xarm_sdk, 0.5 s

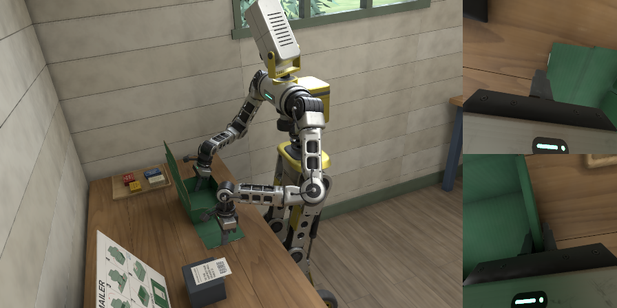R 460 -114 22, 42 -2 -91, 11 -99 8, 14. L 429 312 30, 15 1 -99, 5 -100 0, 0. Base. Camera 585 1304 892, -19 -87 -45, -96 27 -10
right.set_servo_cartesian([460.2, -113.6, 21.8, 175.1, -24.3, 8.6])
right.set_gripper_position(107)
left.set_servo_cartesian([428.8, 312.3, 30.3, 180.0, -8.4, 3.1])
left.set_gripper_position(0)
base.move(0.0, 0.0, 0.0)

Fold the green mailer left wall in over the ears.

right.set_servo_cartesian([461.8, -117.3, 6.4, 174.0, -25.8, 8.6])
right.set_gripper_position(87)
left.set_servo_cartesian([429.3, 314.5, 17.6, 179.9, -8.4, 5.8])
base.move(0.0, 0.1, 0.0)
